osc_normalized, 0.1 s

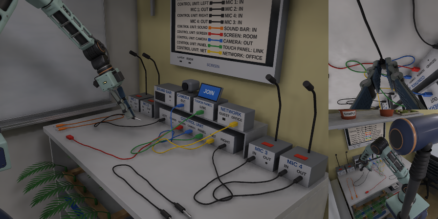R 571 66 929, 29 -38 -88, 82 57 3, 13. Base. Camera -6 -883 1309, 59 74 -32, 78 -62 0

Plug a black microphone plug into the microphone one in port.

[0.046, 0.147, 0.001, 0.001, -0.011, 0.121, 1.00, 0.000, 0.000, 0.000]
